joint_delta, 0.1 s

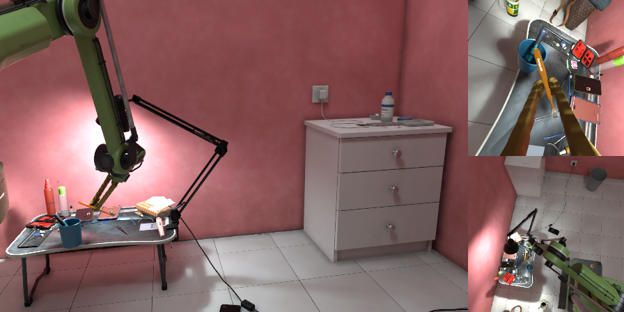R joints -63 69 162 36 97 31, 215 671 374, -59 17 -79, -40 79 46, 9. Torso joints 18. Camera 491 -724 859, 18 96 -23, 98 -18 -2

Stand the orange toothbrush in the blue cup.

R493501492593568683492
